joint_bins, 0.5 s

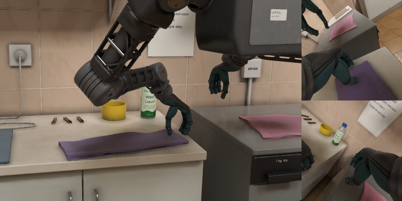R joints 6 59 -36 135 11 -73 64, 428 -238 148, 10 -1 -99, 99 -8 10, 44, tips 15 18 124, 21 76 125, 4 76 125, -12 77 122. L joints 36 19 -66 88 62 -64 -42, 412 -49 29, -1 7 -100, 9 99 7, 43, tips 15 -18 124, 21 -76 125, 4 -76 125, -13 -76 122. Torso joints 476. Base. Camera -762 771 463, 83 -50 -22, -51 -86 3

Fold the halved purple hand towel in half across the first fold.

128 128 128 128 128 128 128 116 128 128 128 128 128 128 128 128 128 128 128 128 125 127 127 121 128 133 122 115 128 128 128 128 128 128 128 128 128 128 128 128 128 128 128 128
